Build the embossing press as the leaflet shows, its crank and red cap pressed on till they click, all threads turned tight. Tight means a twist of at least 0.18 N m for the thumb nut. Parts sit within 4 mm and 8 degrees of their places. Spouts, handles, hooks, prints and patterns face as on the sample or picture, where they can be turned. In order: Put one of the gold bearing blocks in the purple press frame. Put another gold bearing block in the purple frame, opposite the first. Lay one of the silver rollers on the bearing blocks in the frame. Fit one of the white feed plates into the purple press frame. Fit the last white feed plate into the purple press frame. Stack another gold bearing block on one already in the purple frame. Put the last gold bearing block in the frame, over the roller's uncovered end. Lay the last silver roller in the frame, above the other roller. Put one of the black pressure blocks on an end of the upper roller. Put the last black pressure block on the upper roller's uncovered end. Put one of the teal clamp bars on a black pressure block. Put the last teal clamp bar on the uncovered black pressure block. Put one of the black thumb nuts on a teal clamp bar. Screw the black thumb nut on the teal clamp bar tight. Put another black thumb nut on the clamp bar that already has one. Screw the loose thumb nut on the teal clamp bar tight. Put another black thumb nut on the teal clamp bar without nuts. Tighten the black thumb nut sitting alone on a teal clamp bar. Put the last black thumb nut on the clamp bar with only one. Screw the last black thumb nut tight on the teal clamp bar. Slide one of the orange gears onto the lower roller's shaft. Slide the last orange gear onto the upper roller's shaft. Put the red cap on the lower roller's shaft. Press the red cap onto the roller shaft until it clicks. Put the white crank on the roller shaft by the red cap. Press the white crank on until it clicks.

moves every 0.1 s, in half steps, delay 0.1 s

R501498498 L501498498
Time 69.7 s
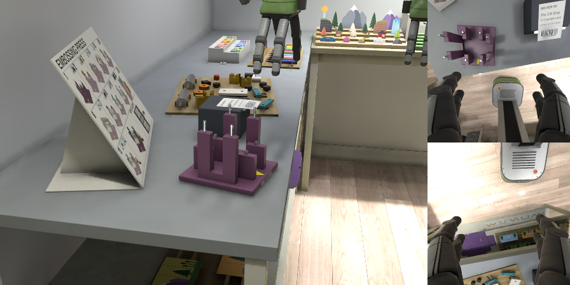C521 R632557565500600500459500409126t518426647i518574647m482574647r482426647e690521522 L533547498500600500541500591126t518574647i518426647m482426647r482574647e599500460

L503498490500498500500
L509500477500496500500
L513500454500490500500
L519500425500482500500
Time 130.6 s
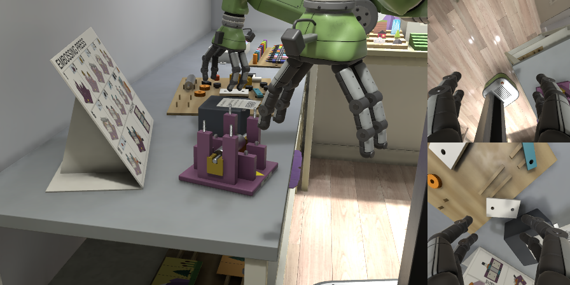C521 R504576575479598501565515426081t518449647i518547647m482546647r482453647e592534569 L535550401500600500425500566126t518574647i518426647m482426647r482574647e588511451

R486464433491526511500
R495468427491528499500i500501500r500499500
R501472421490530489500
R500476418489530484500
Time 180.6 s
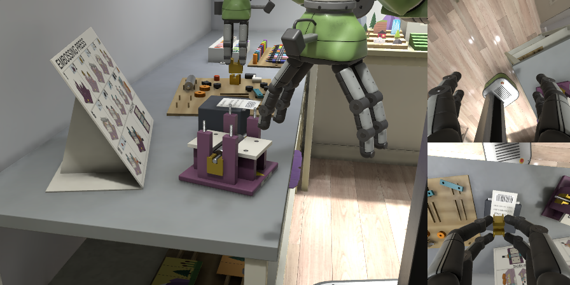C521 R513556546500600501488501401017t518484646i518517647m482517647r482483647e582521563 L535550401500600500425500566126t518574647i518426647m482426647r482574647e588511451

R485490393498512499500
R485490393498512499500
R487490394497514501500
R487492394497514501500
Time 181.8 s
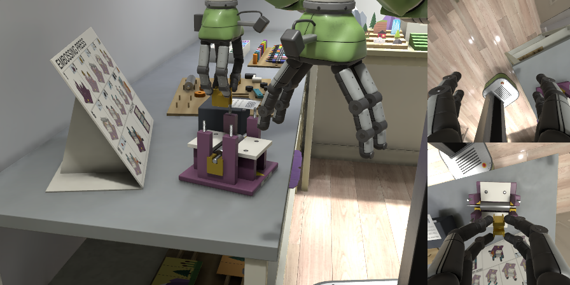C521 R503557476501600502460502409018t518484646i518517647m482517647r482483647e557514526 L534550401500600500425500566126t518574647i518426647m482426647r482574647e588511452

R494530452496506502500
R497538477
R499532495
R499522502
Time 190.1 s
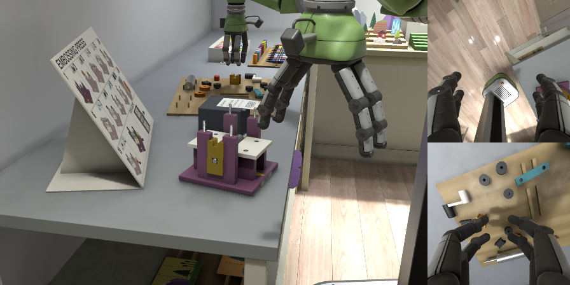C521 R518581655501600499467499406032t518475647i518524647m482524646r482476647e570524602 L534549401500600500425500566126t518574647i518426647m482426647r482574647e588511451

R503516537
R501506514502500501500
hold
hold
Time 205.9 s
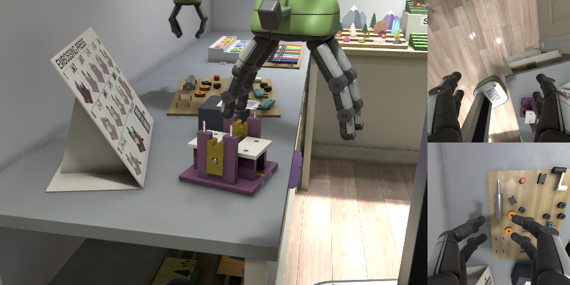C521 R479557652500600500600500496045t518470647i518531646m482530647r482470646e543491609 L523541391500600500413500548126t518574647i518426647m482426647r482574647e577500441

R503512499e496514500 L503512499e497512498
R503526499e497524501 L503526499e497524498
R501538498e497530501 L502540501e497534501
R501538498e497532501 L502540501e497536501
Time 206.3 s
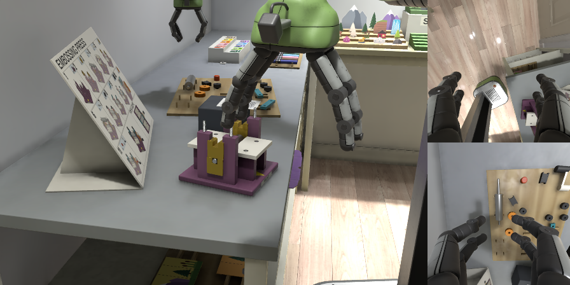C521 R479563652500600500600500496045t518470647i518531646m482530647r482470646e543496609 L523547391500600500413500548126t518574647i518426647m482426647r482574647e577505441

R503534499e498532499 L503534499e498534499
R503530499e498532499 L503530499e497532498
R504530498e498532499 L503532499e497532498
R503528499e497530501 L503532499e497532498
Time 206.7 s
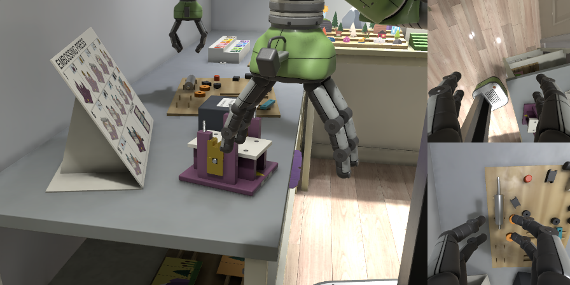C521 R479570652500600500600500496045t518470647i518531646m482530647r482470646e543503609 L523554391500600500413500548126t518574647i518426647m482426647r482574647e577513442

R503530499e497530501 L503530499e497532498
R503530499e497532501 L503532499e497532498
R503530499e498532499 L503530499e497532498
R503530499e498530499 L503530499e497532498
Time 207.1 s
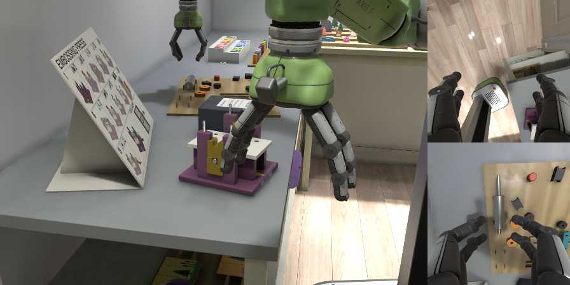C521 R479577652500600500600500496045t518470647i518531646m482530647r482470646e543511609 L523562391500600500413500548126t518574647i518426647m482426647r482574647e577520441

R503530499e497530501 L503530499e497530498
R503528499e497530501 L502532501e497530498
R503528499e498530499 L502532501e497530498
R501528498e498528499 L503528499e497530498
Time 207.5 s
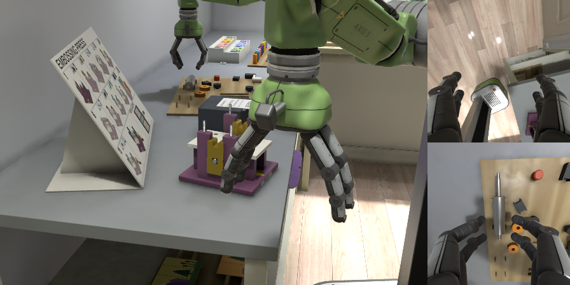C521 R479584652500600500600500496045t518470647i518531646m482530647r482470646e543517609 L523569391500600500412500548126t518574647i518426647m482426647r482574647e577527442

R502524497e496528500 L503524499e495528497
R504514498e496524500 L501516498e495522497
R503504499
hold
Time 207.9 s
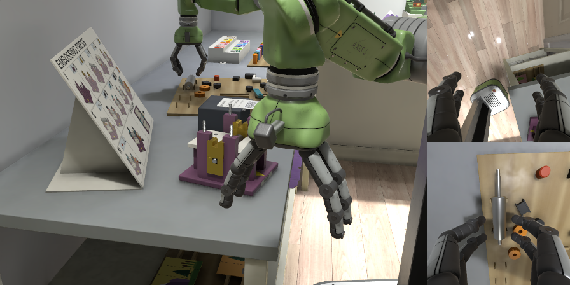C521 R479588652500600500600500496045t518470647i518531646m482530647r482470646e543522609 L523572391500600500413500548126t518574647i518426647m482426647r482574647e577531441

hold
hold
hold
R503504502
R505510508
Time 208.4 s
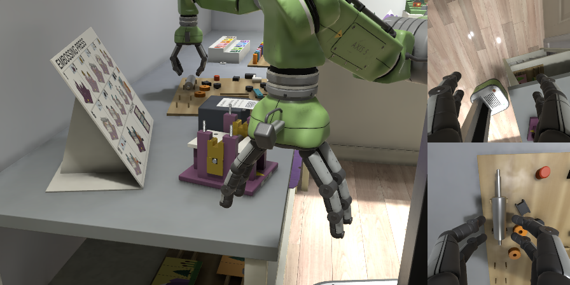C521 R479588652500600500600500496045t518470647i518531646m482530647r482470646e543522609 L523572391500600500413500548126t518574647i518426647m482426647r482574647e577531441

R505522508
R505530508
R504530505
R502528501
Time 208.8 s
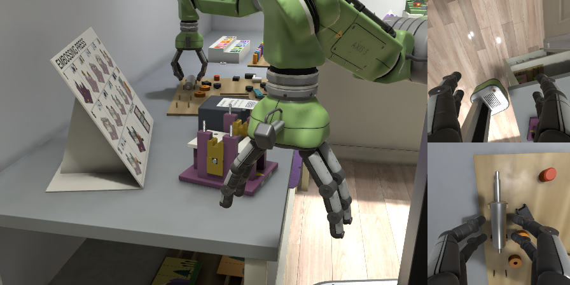C521 R479594654500600500600500496045t518470647i518531646m482530647r482470646e542523610 L523572391500600500413500548126t518574647i518426647m482426647r482574647e577531441

R501520498
R503510499
hold
hold
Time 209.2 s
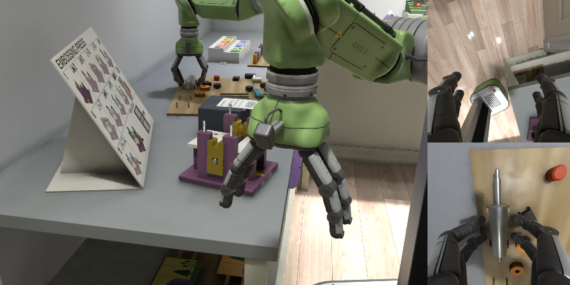C521 R479598654500600500600500496045t518470647i518531646m482530647r482470646e542524610 L523572391500600500413500548126t518574647i518426647m482426647r482574647e577531441

hold
Rt500505499i500495500m500494499r500504500
Rt500505499
Rt500505500m500494500r500504500
Rt500504500i500496500m500495500r500504500
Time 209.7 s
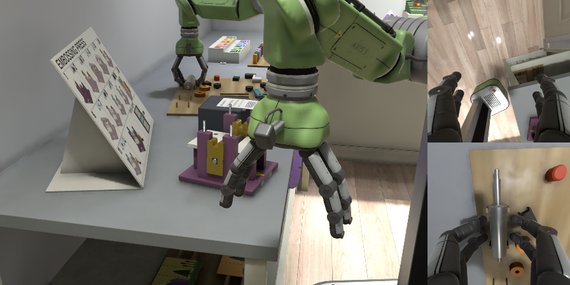C521 R479598654500600500600500496037t518474646i518527646m482526646r482473646e542524610 L523572391500600500413500548126t518574647i518426647m482426647r482574647e577531441

Rt500504500i500496500m500496500r500504500
Rt500504500i500496500m500495500r500504500
Rt500504500i500496500m500495500r500504500
Rt500499500i500496500m500500499r500504500
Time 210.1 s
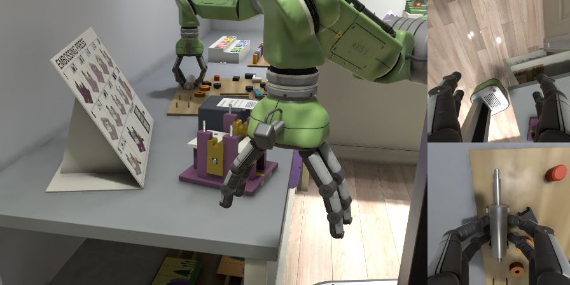C521 R479597654500600500600500496028t518478647i518522646m482521647r482477646e542524610 L523572391500600500413500548126t518574647i518426647m482426647r482574647e577531441

Ri500495500m500501500r500501500
Rt500510497i500486496m500485495r500513496
Rt500522492i500472487m500470487r500528488
Rt500529486i500462478m500460478r500539479
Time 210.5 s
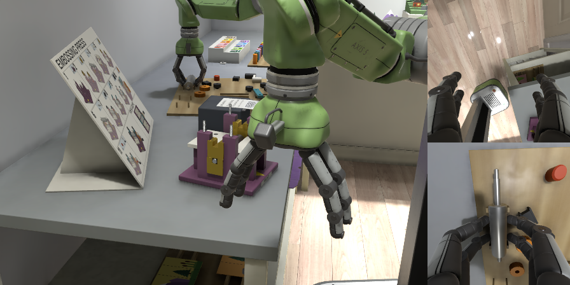C521 R479598654500600500600500496025t518479646i518520647m482520646r482479646e542524610 L523572391500600500413500548126t518574647i518426647m482426647r482574647e577531441

Ri500463479m500462479
L503498499
Rt500527487r500537480
hold
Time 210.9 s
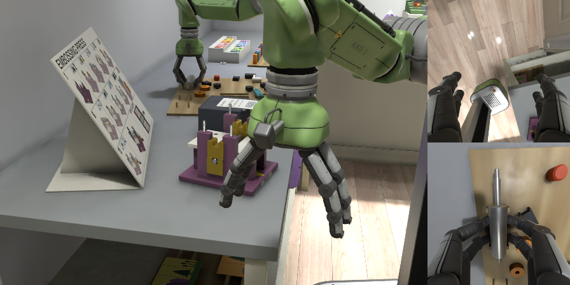C521 R479598654500600500600500496023t518480646i518519646m482519646r482480646e542525610 L523572391500600500413500548126t518574647i518426647m482426647r482574647e577531441

L503500499
hold
hold
R502492497
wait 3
R503488499
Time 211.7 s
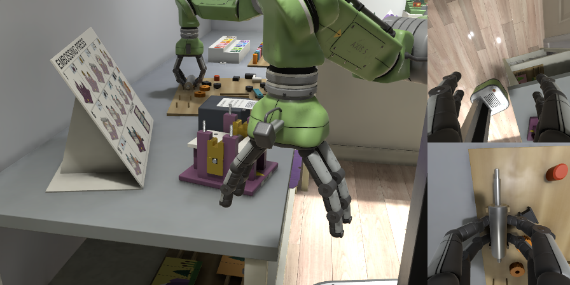C521 R479598654500600500600500496023t518480646i518519646m482519646r482480646e542525610 L523572391500600500413500548126t518574647i518426647m482426647r482574647e577531441

R503482499
R503472499
R504466498500498500500
R502468497
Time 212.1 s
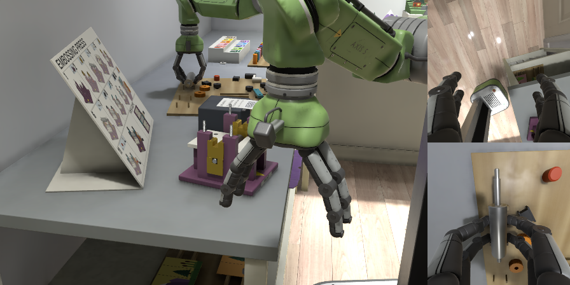C521 R479593654500600500600500497023t518480646i518519646m482519646r482480646e543524610 L523572391500600500413500548126t518574647i518426647m482426647r482574647e577531441

R502470497
hold
R503488499
hold
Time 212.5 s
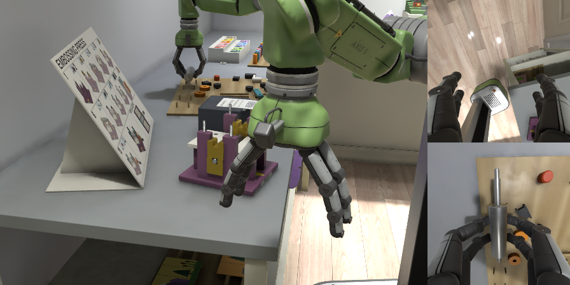C521 R479591654500600500600500497023t518480646i518519646m482519646r482480646e543523610 L523572391500600500413500548126t518574647i518426647m482426647r482574647e577531441

hold
R503480495
R504468489
R507452469502502501500
R512444449500504500500
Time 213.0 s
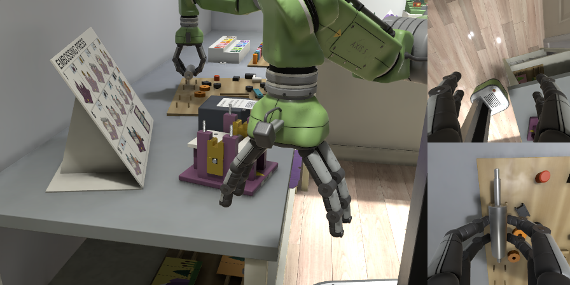C521 R479587653500600500600500497023t518480646i518519646m482519646r482480646e544523608 L523572391500600500413500548126t518574647i518426647m482426647r482574647e577531441

R514440427500506500500
R517444410500506500500
R518448404498506499500
R518450404498506499500
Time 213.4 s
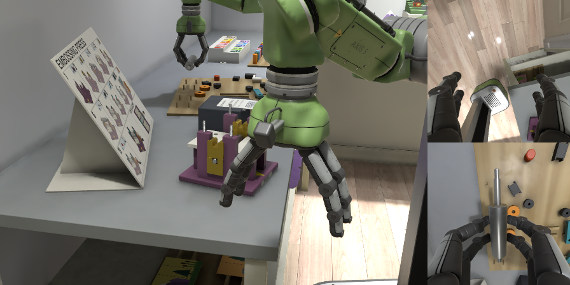C521 R483574634499600501600501492023t518480646i518519646m482519646r482480646e550525597 L523572391500600500413500548126t518574647i518426647m482426647r482574647e577531441

R518456404498506499500
R518460404498506499500
R518468401498506499500
R518476396498508499500
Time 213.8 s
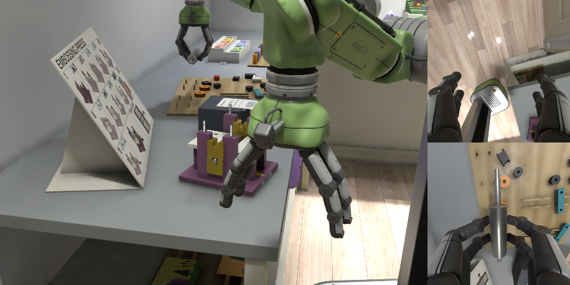C521 R486567613499600501599501487023t518480646i518519646m482519646r482480646e557526586 L523572391500600500413500548126t518574647i518426647m482426647r482574647e577531441

R520484393499508497500
R520486393499506497500
R520488393497506498500
R519488395497508498500
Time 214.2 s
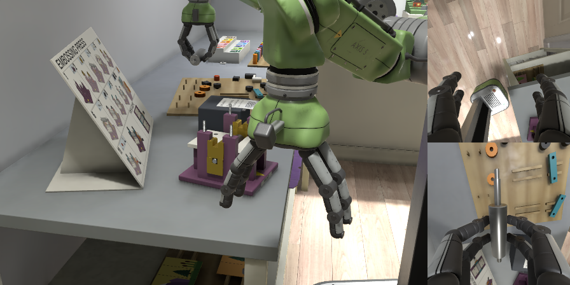C521 R490564593499600501598501483023t518480646i518519646m482519646r482480646e563526576 L523572390500600500413500548126t518574647i518426647m482426647r482574647e577531441

R513488393498508499500
R507488395498508499500
R500488395498506499500
R495488396497506501500
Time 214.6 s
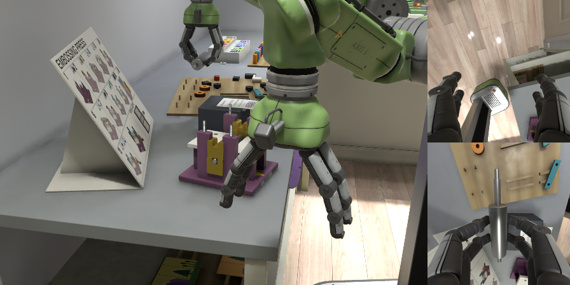C521 R492562567500600500597500476023t518480646i518519646m482519646r482480646e564526568 L523572390500600500413500548126t518574647i518426647m482426647r482574647e577531441

R494488398497506501500
R495488399498506499500
R500486400500508500500e484490460
R507486399499508502500i500464481e489490461
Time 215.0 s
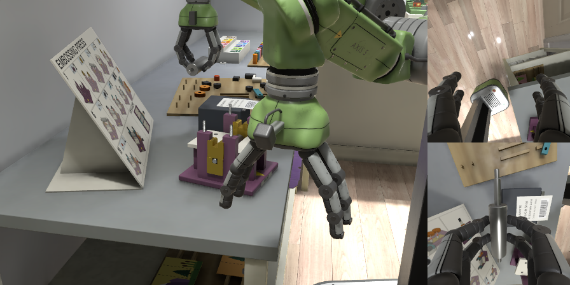C521 R490561544500600500596500471023t518480646i518519646m482519646r482480646e561526560 L523572390500600500413500548126t518574647i518426647m482426647r482574647e577531441

R521486403497506501500e499490462
R533488406497506501500e511488467 Le498502499
R540490407499506502500e512496465
R543492409499506502500e510502464
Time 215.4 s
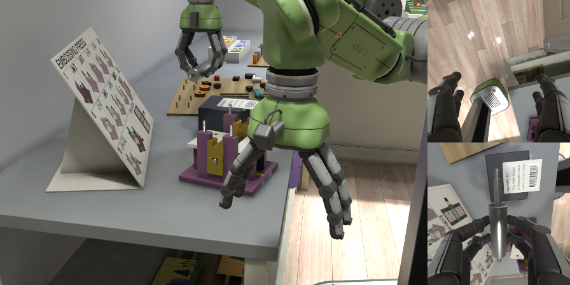C521 R495559525500600500594500467023t518480646i518519646m482519646r482480646e563524552 L523572390500600500412500548126t518574647i518426647m482426647r482574647e577532441

R543494409498506499500e510498464
R541498408498508499500e507496462
R539502404498508499500e503496460
R532502405497506501500e501490456
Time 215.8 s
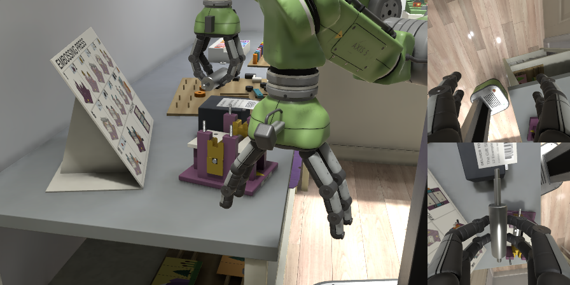C521 R504560505500600500592500462023t518480646i518519646m482519646r482480646e565524543 L523572390500600500412500548126t518574647i518426647m482426647r482574647e577532441

R525504408497506501500e498482457
R519508418497506501500e495482457 Le498500499
R513506443e494492468
R507504469e494502480
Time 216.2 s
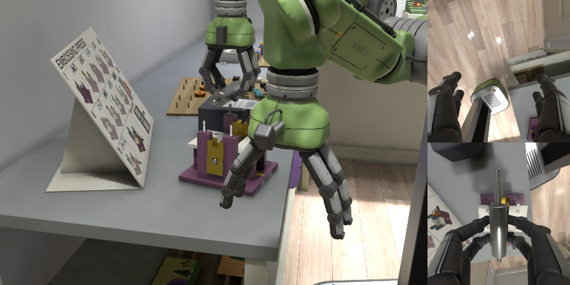C521 R509562484500600500591500458023t518480646i518519646m482519646r482480646e564521534 L523572390500600500412500548126t518574647i518426647m482426647r482574647e577532441

R503500490e495502490
R502496501e497500498
Re497498498
R502494504500502500500
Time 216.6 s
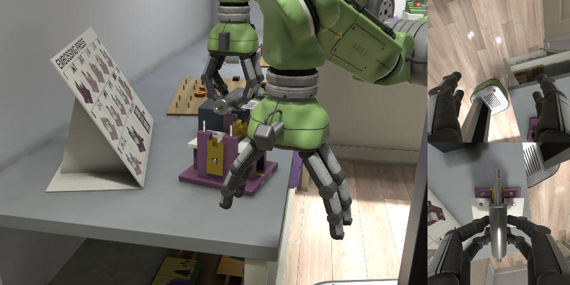C521 R509563482500600499591500458023t518480646i518519646m482519646r482480646e564522534 L523572390500600500413500548126t518574647i518426647m482426647r482574647e577532441

hold
R502494501
hold
R502498504499500502500
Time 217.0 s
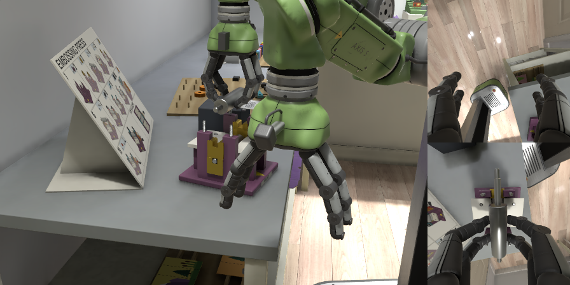C521 R509563482500600499590500457023t518480646i518519646m482519646r482480646e564522533 L523572390500600500413500548126t518574647i518426647m482426647r482574647e577532441

R501506505
R501520505
R501534505
R502540504
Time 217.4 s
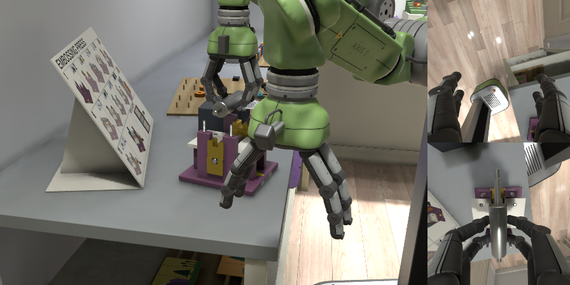C521 R509568483499600499590500457023t518480646i518519646m482519646r482480646e564525534 L523572390500600500413500548126t518574647i518426647m482426647r482574647e577532441

R503540502
R503532502
R503522502
R501516503
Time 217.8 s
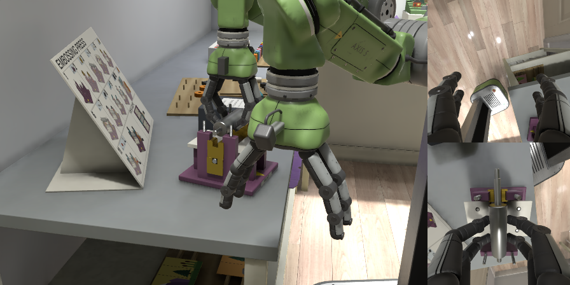C521 R509577483499600499590500457023t518480646i518519646m482519646r482480646e565531535 L523572390500600500413500548126t518574647i518426647m482426647r482574647e577532441

R503516502
R502512504
R503506502
R502498501
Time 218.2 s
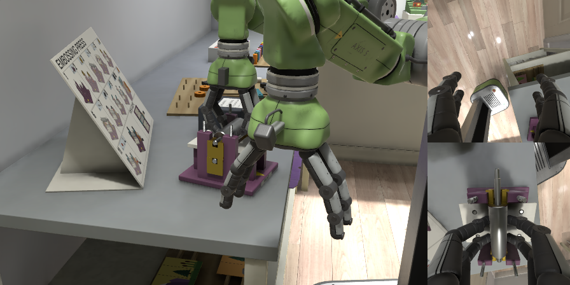C521 R509580483499600499590500457023t518480646i518519646m482519646r482480646e565533535 L523572390500600500413500548126t518574647i518426647m482426647r482574647e577532441

hold
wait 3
R502496504
R501498505
hold
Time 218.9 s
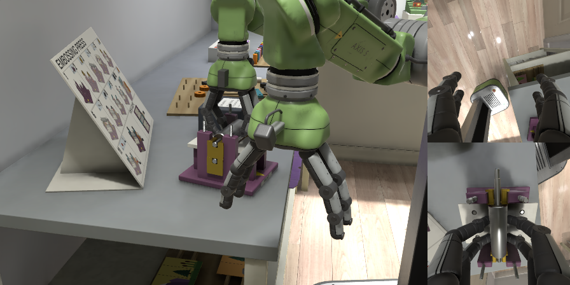C521 R509580483499600499590500457023t518480646i518519646m482519646r482480646e565533535 L523572390500600500413500548126t518574647i518426647m482426647r482574647e577532441

hold
R502500504t500523489i500469485m500467483r500532484
Rt500510496i500486495m500485495r500514495
Rt500499500i500500501m500500501r500500501
Rt500499500i500501500m500501500r500499500
Rt500499500i500501500m500501500r500499500
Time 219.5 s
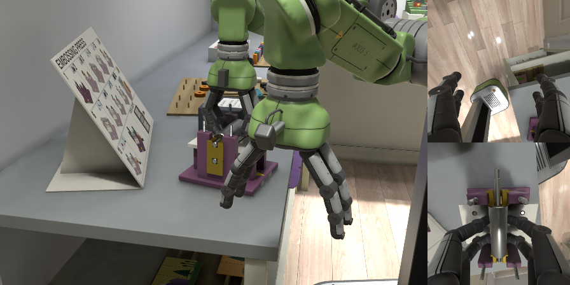C521 R509580483499600499590500457026t518479646i518521647m482521647r482479647e565533535 L523572390500600500413500548126t518574647i518426647m482426647r482574647e577532441

Rt500498500i500501499m500501499r500498499
Rt500496500i500504500m500504500r500496500
Rt500494500i500507500m500507500r500495500
Rt500496500i500506500m500506500
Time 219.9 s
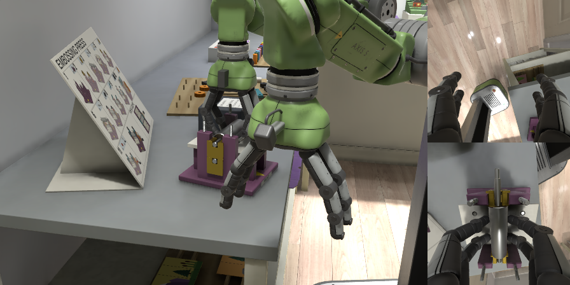C521 R509581483499600499590500457035t518474646i518525646m482525646r482475646e565533535 L523572390500600500413500548126t518574647i518426647m482426647r482574647e577532441

Ri500503500
Rm500501500
Rr500499500
hold
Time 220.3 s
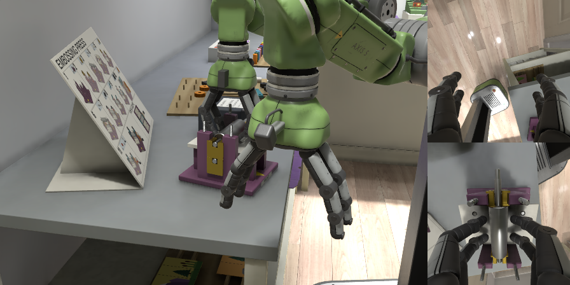C521 R509581483499600499590500457040t518472646i518528646m482528646r482473646e565533535 L523572390500600500413500548126t518574647i518426647m482426647r482574647e577532441

hold
R502484501
R503466502
R502442504
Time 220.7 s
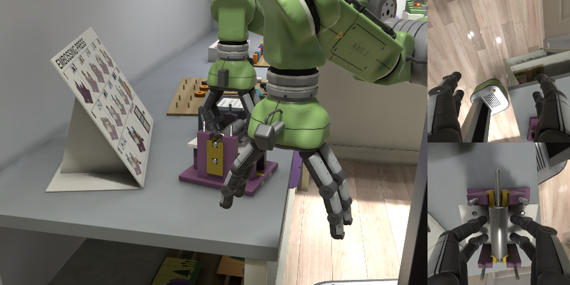C521 R509579483499600499590500457040t518472646i518528646m482528646r482472646e565531535 L523572390500600500413500548126t518574647i518426647m482426647r482574647e577532441

R498428511500498500500
R490432532500496500500
R481450554500492500500
R473468580500488500500
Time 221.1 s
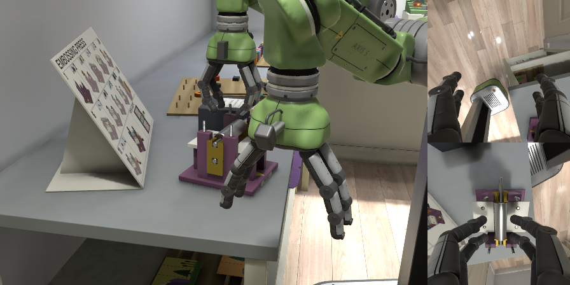C521 R507564489499600498592500460040t518472646i518528646m482528646r482472646e564524538 L523572390500600500413500548126t518574647i518426647m482426647r482574647e577532441

R465482596500484500500
R464490602501484498500
R464492602503484499500
R464496602502484501500
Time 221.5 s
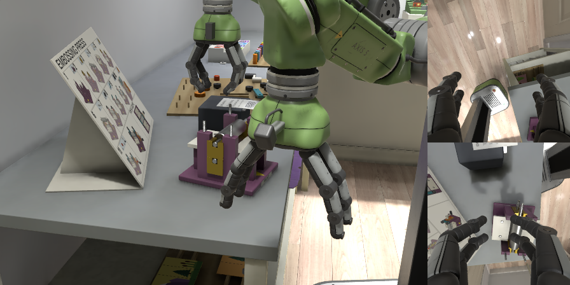C521 R500561508500600498595500470040t518472646i518528646m482528646r482472646e564521547 L523572390500600500413500548126t518574647i518426647m482426647r482574647e577532441

R464500602502484501500e491502539
R469502602502484501500e490506536
R476504602502484501500e492510537
R491506604502484501500
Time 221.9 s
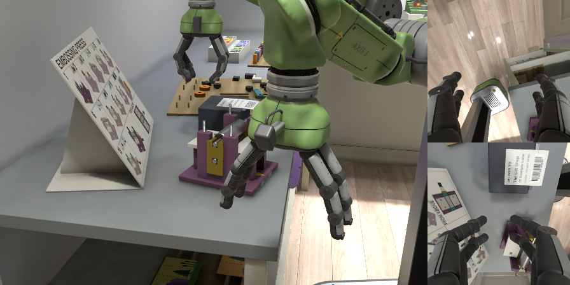C521 R491562533499600498599500484040t518472646i518528646m482528646r482472646e562522556 L523572390500600500413500548126t518574647i518426647m482426647r482574647e577532441

R506506606502484501500
R518506606501484498500
R522508607501484498500
R522508607502484501500
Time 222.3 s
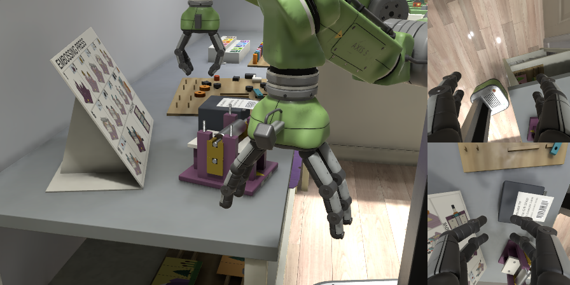C521 R493563553500600498600500494040t518472646i518528646m482528646r482472646e567524565 L523572390500600500413500548126t518574647i518426647m482426647r482574647e577532441

R522508607502484501500
R522508607503484499500
R522508607501484498500
R516508605501484498500
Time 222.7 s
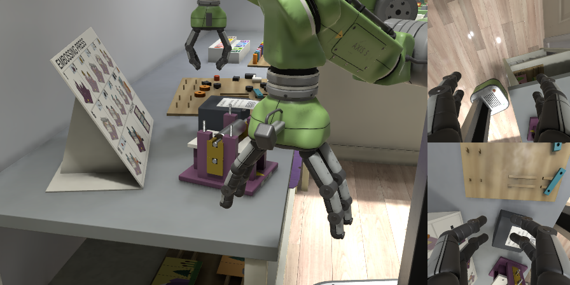C521 R497565576499600499600501507040t518472646i518528646m482528646r482472646e570528572 L523572390500600500413500548126t518574647i518426647m482426647r482574647e577532441

R511508605503484499500
R503508607502484501500
R495506605502484501500
R492506603502484501500
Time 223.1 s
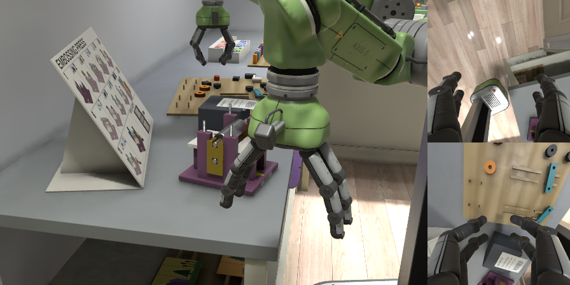C521 R498567599500600498598500519040t518472646i518528646m482528646r482472646e568527580 L523572390500600500413500548126t518574647i518426647m482426647r482574647e577532441

R492508603502484501500
R493512601502484501500
R494520599502484501500
R493530596502486501500
